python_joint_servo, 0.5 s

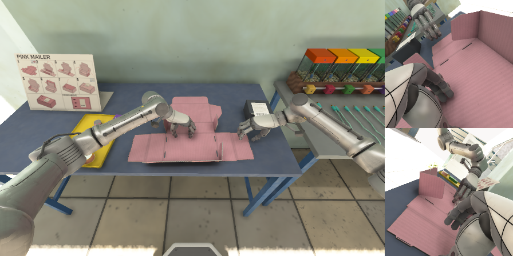R joints 35 54 -34 86 116 -69 -73, 600 -259 40, 0 35 -94, 1 94 35, 54, tips 13 16 134, 25 86 135, 6 86 135, -11 86 131. L joints 48 33 -51 92 76 -63 -32, 634 46 19, 1 0 -100, -9 100 0, 53, tips 13 -16 135, 25 -85 136, 7 -86 136, -11 -86 131. Torso joints 733. Base. Head 0 48. Camera 131 -1 631, 67 0 -74, 0 -100 0
right.servo_j([0.604, 0.939, -0.590, 1.509, 2.031, -1.199, -1.280])
right.gripper.move(0.054)
right.move_thumb(0.013, 0.016, 0.134)
right.move_index(0.025, 0.086, 0.135)
right.move_middle(0.006, 0.086, 0.135)
right.move_ring(-0.011, 0.086, 0.131)
left.servo_j([0.837, 0.574, -0.893, 1.604, 1.326, -1.107, -0.563])
left.gripper.move(0.053)
left.move_thumb(0.013, -0.016, 0.135)
left.move_index(0.025, -0.085, 0.136)
left.move_middle(0.007, -0.086, 0.136)
left.move_ring(-0.011, -0.086, 0.131)
torso.move(0.733)
base.move(0.000, 0.000, 0.000)
head.move(0.000, 0.837)

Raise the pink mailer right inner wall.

right.servo_j([0.601, 0.919, -0.599, 1.495, 2.015, -1.192, -1.289])
right.gripper.move(0.053)
right.move_index(0.025, 0.085, 0.135)
left.servo_j([0.829, 0.568, -0.897, 1.587, 1.330, -1.100, -0.580])
left.gripper.move(0.038)
left.move_thumb(0.014, -0.022, 0.135)
left.move_index(0.026, -0.084, 0.135)
left.move_middle(0.007, -0.085, 0.135)
base.move(0.000, 0.000, 0.001)
head.move(0.003, 0.836)
